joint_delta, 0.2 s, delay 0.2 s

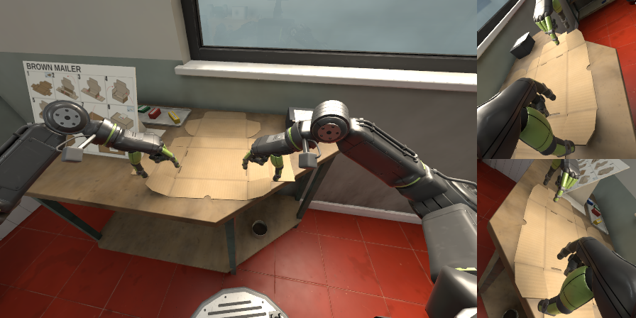R joints 63 48 -49 121 81 -74 4, 422 -100 60, 5 7 -100, 48 87 8, 53, tips 15 0 124, 15 94 125, 7 44 74, -10 40 66, -22 39 59. L joints 61 53 -42 102 101 -80 -33, 458 189 60, 2 -10 -99, -24 97 -10, 53, tips 15 -1 124, 15 -94 125, 6 -43 74, -10 -40 66, -22 -40 60. Torso joints 230. Base. Head -5 44. Camera 103 -7 423, 72 -7 -69, -9 -100 0

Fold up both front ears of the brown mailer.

R477489470480488496459499t500500500m500500500r500500500l500500500 L484488476470479477438501t500500500m500500500r499500501l500500500 B500500500
